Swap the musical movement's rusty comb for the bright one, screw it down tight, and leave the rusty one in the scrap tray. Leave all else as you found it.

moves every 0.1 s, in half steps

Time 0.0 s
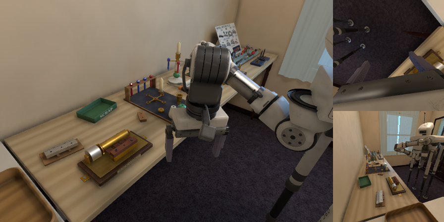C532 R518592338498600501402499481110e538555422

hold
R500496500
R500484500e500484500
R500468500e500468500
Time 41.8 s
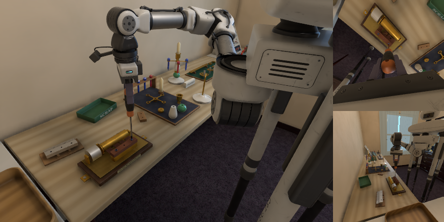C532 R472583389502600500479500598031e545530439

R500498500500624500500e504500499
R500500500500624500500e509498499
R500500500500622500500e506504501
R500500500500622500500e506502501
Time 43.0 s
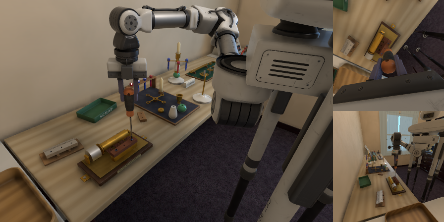C532 R472584389500600498599500514031e547530439

R500512500500452500500
R500506500500408500500e479550519
R500506500500382500500
R500506500499376498500e473558518
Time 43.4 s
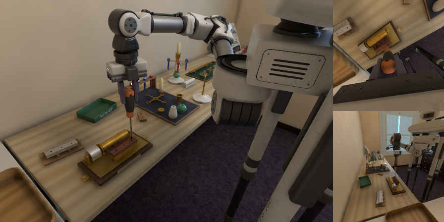C532 R472584389501600498579500562031e544538442

R500506500499376498500e486524507
R500506500499376498500e492508503
R502506499500376500500e498502501
R502506499500376500500e501492497
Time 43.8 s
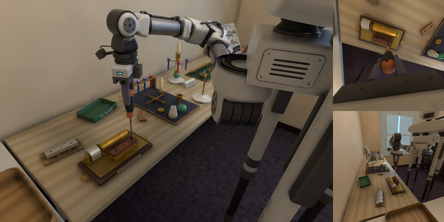C532 R471584389502600500503500600031e541541443

R500506500499376498500e500498500
R500506500499376498500e500498500
R502506499500374500500e500500500
R502506499500376500500e501504502
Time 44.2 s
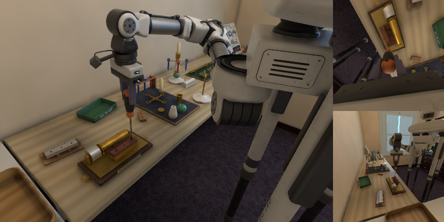C532 R471584389502600502426500567031e541540442

R500506500500376500500e504500499
R500506500499376498500e501510502
R500506500499376498500e504508502
R500504500500376500500e501516504
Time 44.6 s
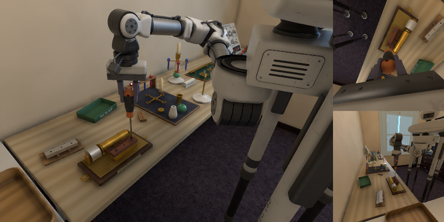C532 R471584389500600503401500486031e541540442

R500504500500376500500e509506503
R500504500500376500500e507508503
R500504500500376500500e508506502
R500504500500374500500e505514504
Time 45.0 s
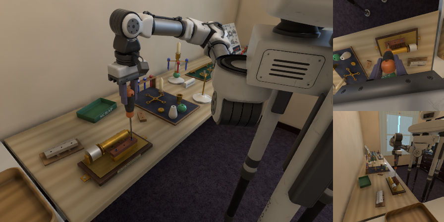C532 R472584389498600502447501415031e542542443

R500504500500374500500e505512504
R500504500500384500500e499522506
R500498500497424499500
R500494500497476499500
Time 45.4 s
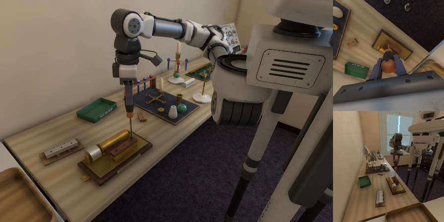C532 R472584389498600500519501402031e542545444

R502492499500542500500e508474494
R502494499500592500500e518448488
R500496500500618500500
R498498501500622500500
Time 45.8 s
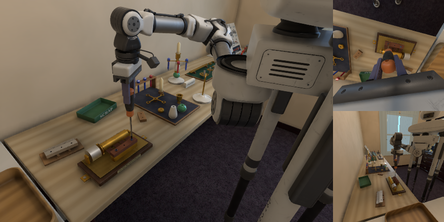C532 R472583389498600501468500405031e544537442

R500500500500622500500
R500500500500622500500e503472491
R500500500500622500500e498490497
R500500500500624500500e496494498
